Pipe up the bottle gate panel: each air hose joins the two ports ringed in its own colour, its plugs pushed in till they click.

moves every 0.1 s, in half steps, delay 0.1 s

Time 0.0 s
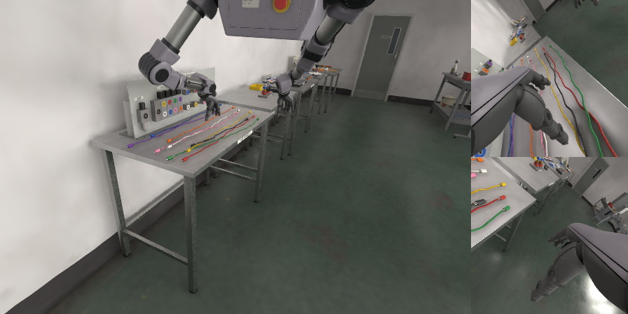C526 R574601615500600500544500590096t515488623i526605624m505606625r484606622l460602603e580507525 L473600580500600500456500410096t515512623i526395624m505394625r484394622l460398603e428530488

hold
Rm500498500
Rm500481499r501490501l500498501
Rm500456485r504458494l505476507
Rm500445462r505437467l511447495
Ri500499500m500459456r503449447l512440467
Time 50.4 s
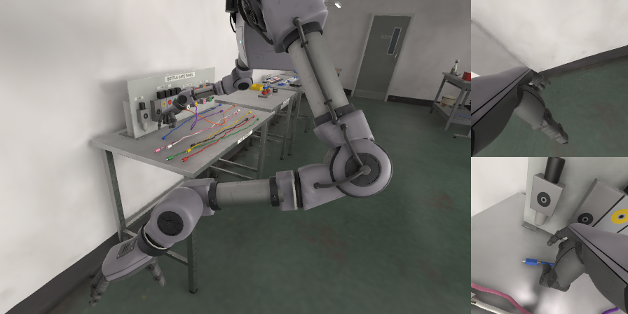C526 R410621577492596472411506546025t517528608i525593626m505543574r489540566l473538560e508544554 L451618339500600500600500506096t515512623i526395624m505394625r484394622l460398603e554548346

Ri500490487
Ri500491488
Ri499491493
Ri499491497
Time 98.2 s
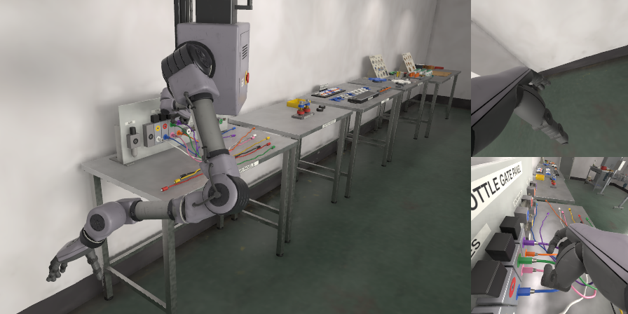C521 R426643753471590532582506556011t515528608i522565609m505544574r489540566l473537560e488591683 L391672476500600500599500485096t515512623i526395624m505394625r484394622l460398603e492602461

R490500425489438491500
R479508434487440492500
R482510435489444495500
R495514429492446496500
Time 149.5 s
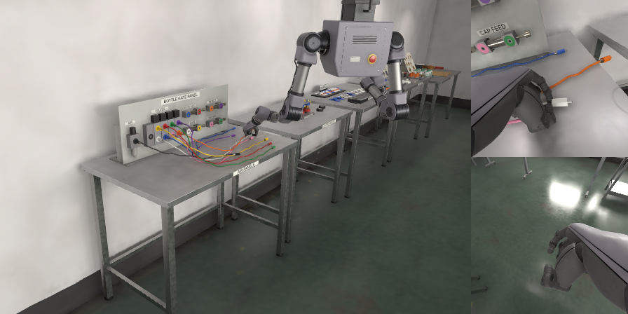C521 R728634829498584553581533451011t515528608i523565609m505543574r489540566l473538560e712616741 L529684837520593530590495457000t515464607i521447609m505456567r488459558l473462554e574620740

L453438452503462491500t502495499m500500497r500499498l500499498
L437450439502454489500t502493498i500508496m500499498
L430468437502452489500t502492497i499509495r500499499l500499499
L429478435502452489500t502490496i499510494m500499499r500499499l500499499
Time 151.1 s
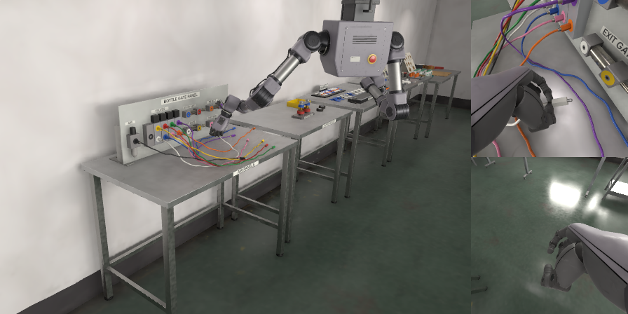C521 R728634829498584553581533451011t515528608i523565609m505543574r489540566l473538560e712616741 L471670790488588547552465578000t515464608i521448610m505456565r488458558l472461553e533596720

L413506458502460492500t502490495i499510493m500500499
L422506471501468494500t502493497i500507496
L445504484499482496500t501495498i499505497m500500501r500500501l500500501
L467502494499492498500m500500503r500501502
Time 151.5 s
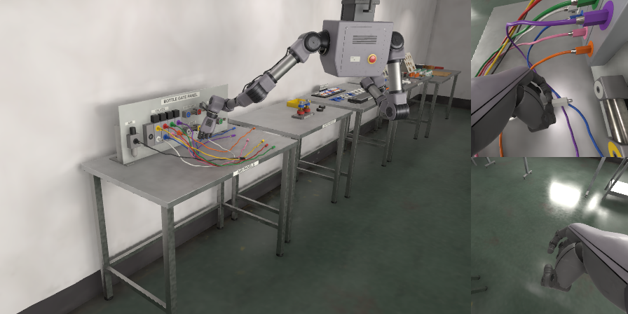C521 R728634829498584553581533451011t515528608i523565609m505543574r489540566l473538560e712616741 L453671782481588544527461588000t515464608i521448610m505456565r488458558l473461553e527593728

L484502499r500501503l500500502
hold
Lr500499500l500501500
Lm500500499l500500499
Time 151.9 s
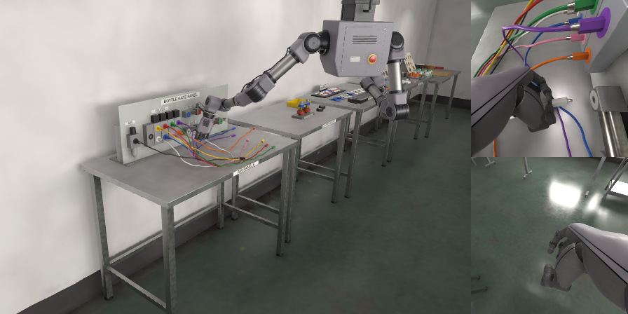C521 R728634829498584553581533451011t515528608i523565609m505543574r489540566l473538560e712616741 L450672781480588544525462589000t515464609i521447610m505456568r488459561l473461555e526593733

L498500501
L493498505r500500499
L488496511
L480494516
L474494523
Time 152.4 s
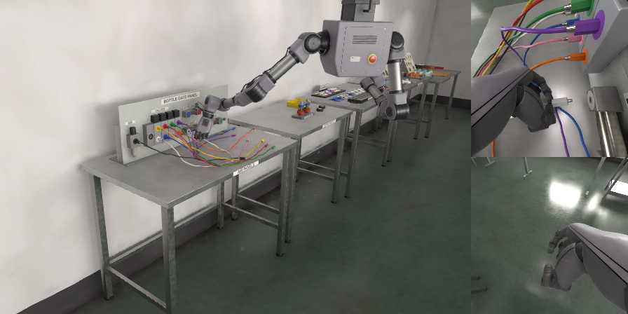C521 R728634829498584553581533451011t515528608i523565609m505543574r489540566l473538560e712616741 L449671782480588543525462589000t515464609i521447610m505456567r488458559l473461554e526593735

L476494521
L480496516
L487498509t502494497i500507496m500500498r500500498l500499498
L493496505
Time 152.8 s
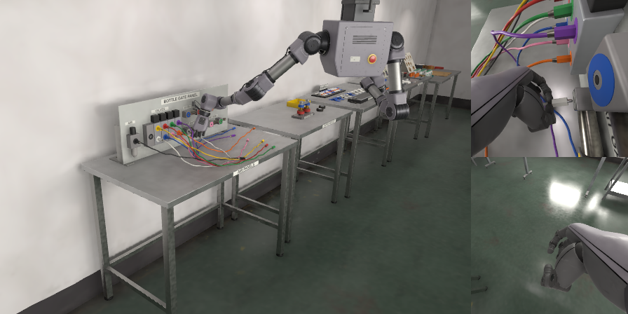C521 R728634829498584553581533451011t515528608i523565609m505543574r489540566l473538560e712616741 L444670786481588543525462589000t515464609i521447610m505456567r488458559l473461554e526593745

L497490502t502495498i500505497
L496486501r500500501l500501501
L493484500m500500502r500500502
L491484501l500501502
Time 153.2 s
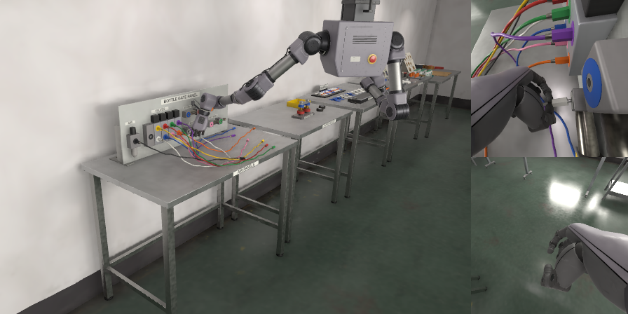C521 R728634829498585553581533451011t515528608i523565609m505543574r489540566l473538560e712616741 L443669786481588543525462589000t515464609i521447610m505456565r488458557l472460552e526593745

L492486503m500500503r500501502
Lr500501502l500500502
Lt501494497i499507496
hold
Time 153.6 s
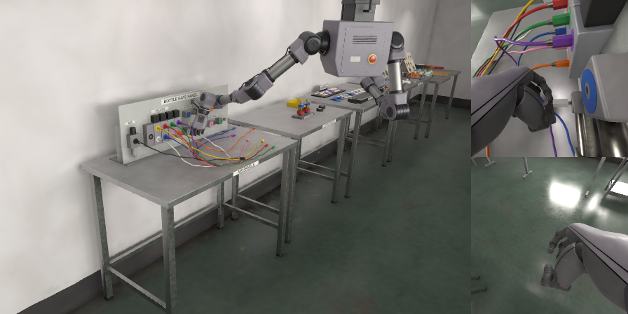C521 R728634829498585553581533451011t515528608i523565609m505543574r489540566l473538560e712616741 L443668786481588543525462589000t515464609i521447610m505456568r488459560l473461554e525592744

hold
L492494510
L489492515t502492496i500509495m500500499r500500499l500500499
L486490519
L483486521t502491496i499510494m500500498r500499498l500500498
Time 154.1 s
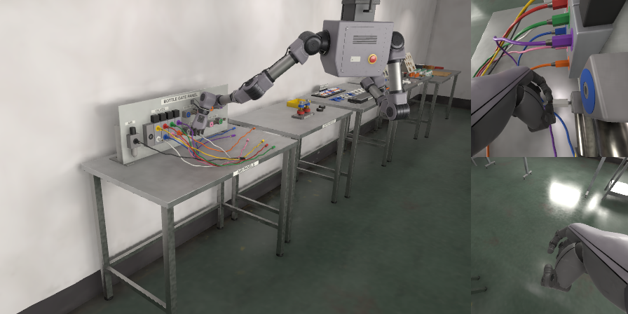C521 R729634829498585553581533451011t515528608i523565609m505543574r489540566l473538560e712616741 L443668786481588543525462589000t515464609i521447610m505456568r488459561l473461555e525592746

L481484522
L478482525t502490495i499512493m500500498r500499498
L476480529l500499499
L474480530t502490494i499513492m500500498l500499499
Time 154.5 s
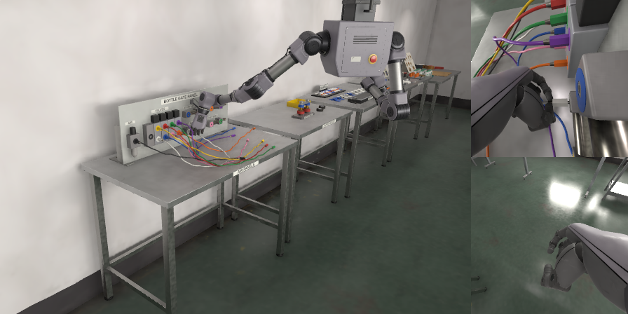C521 R729634828498585553581532451011t515528608i523565609m505543574r489540566l473538560e712616741 L442667787481589542524462590000t515463608i521446610m505456566r488458558l473461553e525592749

L479484529t503490494i499514492r500500499l500499499
L479484526m500499498l500500499
L487488516r500499499l500500499
L493494505
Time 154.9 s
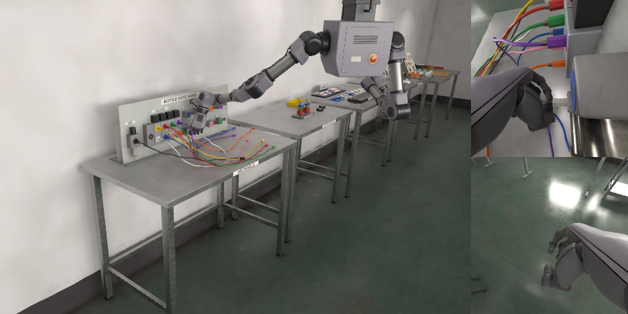C521 R729634828498585553581532451011t515528608i523565609m505543574r489540566l473538560e712616741 L442667787481589542523463590000t514462608i522445610m505456564r488458557l472460552e525591751

L499500498
L504504492
L504506492
L505506494t502490495i499511493r500500499
